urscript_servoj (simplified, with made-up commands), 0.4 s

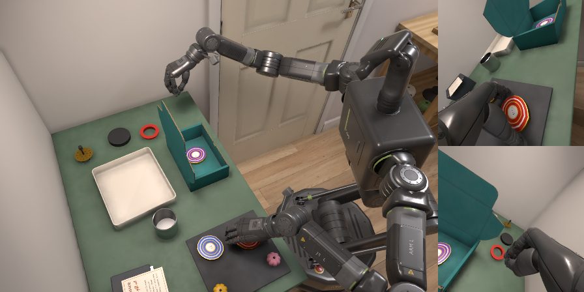R joints 83 35 -36 70 65 -73 -1, 701 -250 979, 18 19 -97, 90 36 24, 0, tips 14 39 124, 22 48 125, 4 50 125, -12 51 122, -28 53 109. L joints 98 72 -93 125 62 -58 44, 472 256 825, 0 0 -100, -96 29 0, 96, tips 15 12 123, 21 -104 125, 4 -106 125, -13 -107 122, -28 -105 102. Torso joints 178. Base. Camera 607 674 1817, -5 -62 -78, -100 5 2
right: servoj([1.4445, 0.6131, -0.6232, 1.2244, 1.1424, -1.2799, -0.0224])
right: rq_move(255)
right: set_thumb([0.014, 0.039, 0.124])
right: set_index([0.022, 0.048, 0.125])
right: set_middle([0.004, 0.050, 0.125])
right: set_ring([-0.012, 0.051, 0.122])
right: set_little([-0.028, 0.053, 0.109])
left: servoj([1.7030, 1.2608, -1.6220, 2.1824, 1.0770, -1.0058, 0.7729])
left: rq_move(0)
left: set_thumb([0.015, 0.012, 0.123])
left: set_index([0.021, -0.104, 0.125])
left: set_middle([0.004, -0.106, 0.125])
left: set_ring([-0.013, -0.107, 0.122])
left: set_little([-0.028, -0.105, 0.102])
set_torso([0.178])
set_base([0.000, 0.000, 0.0000])

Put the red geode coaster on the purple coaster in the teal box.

right: set_thumb([0.014, 0.043, 0.122])
right: set_index([0.022, 0.050, 0.125])
right: set_middle([0.004, 0.049, 0.125])
right: set_ring([-0.012, 0.052, 0.122])
right: set_little([-0.027, 0.054, 0.109])
left: rq_move(61)
left: set_thumb([0.015, -0.005, 0.125])
left: set_index([0.021, -0.092, 0.125])
left: set_middle([0.004, -0.092, 0.125])
left: set_ring([-0.013, -0.093, 0.122])
left: set_little([-0.028, -0.094, 0.108])
set_base([0.000, 0.000, -0.0001])
